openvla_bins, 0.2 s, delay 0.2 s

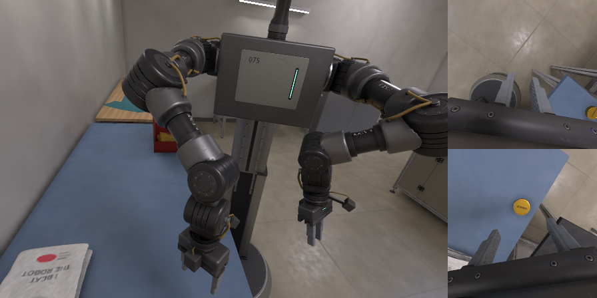R -58 306 545, -12 88 47, 81 36 -47, 80. L 271 266 673, 7 97 25, -76 22 -61, 28. Base. Camera 714, 12 -88 -46

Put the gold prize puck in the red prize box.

127 128 128 128 128 128 186 128 128 128 128 128 128 65 128 128 128
